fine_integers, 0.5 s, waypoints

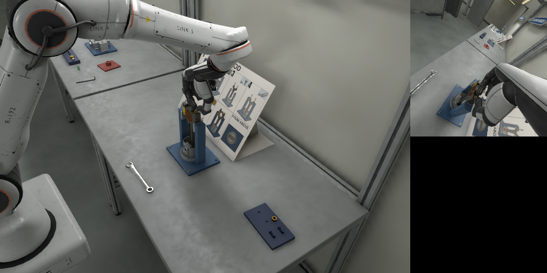R 636 48 216, 1 0 -100, 11 99 0, 0, tips 22 51 155, 27 78 157, 9 63 102, -14 59 90, -31 57 82. Base. Camera 127 -633 778, 49 62 -62, 78 -62 0
63639,4806,21649,1730,31311,56,0,2233,5103,15515,2697,7816,15688,923,6315,10169,-1396,5873,9034,-3058,5701,8160,0,0,0

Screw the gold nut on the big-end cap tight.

63602,4808,21562,1729,31315,57,565,2220,4616,15432,2892,8354,15668,921,6311,10176,-1402,5867,8967,-3024,5705,8168,0,-4,0
